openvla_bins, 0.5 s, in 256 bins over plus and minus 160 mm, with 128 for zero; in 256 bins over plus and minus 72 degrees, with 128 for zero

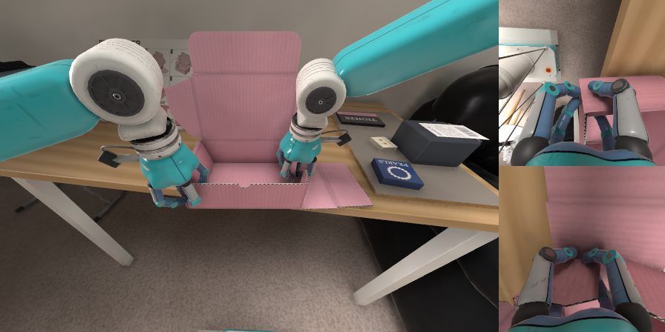R 110 13 427, 1 62 78, -69 57 -44, 17, tips 0 -19 123, 10 0 119, 0 12 119, -18 0 122. L -121 60 328, 4 69 72, -71 -48 51, 21, tips 0 21 121, 12 0 118, 0 -13 118, -23 0 121. Base. Head 2 40. Camera 1036, 0 -77 -64

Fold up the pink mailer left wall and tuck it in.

128 124 125 128 128 128 1 128 144 120 103 128 115 128 104 116 150 128 115 128 128 128 128 128 128 11 128 128 128 128 128 128 128 128 128 128 128 128 128 128 128 128 128
